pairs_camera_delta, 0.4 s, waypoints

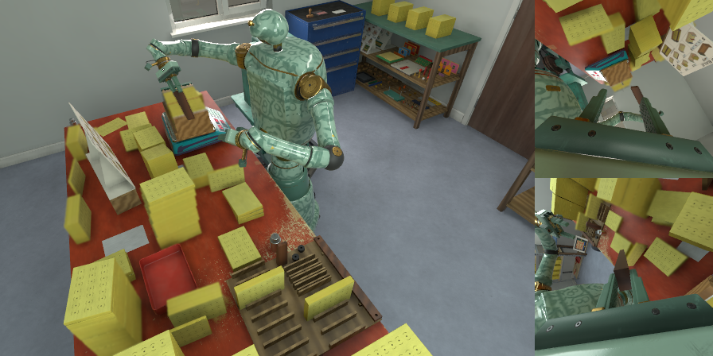R -408 -394 1483, 43 90 6, -77 33 55, 22. L -153 -148 1274, -53 -9 84, -81 -25 -53, 58. Base. Camera 1156, -4 -73 -68

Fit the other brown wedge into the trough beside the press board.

R: position x=-72 y=-84 z=+109 rotation rx=+19.4 ry=+7.4 rz=+11.5 grip=-22 | L: position x=+42 y=+57 z=-31 rotation rx=-17.9 ry=+12.3 rz=-18.5 | base forward=+0 left=+0 turn_left=+0.0
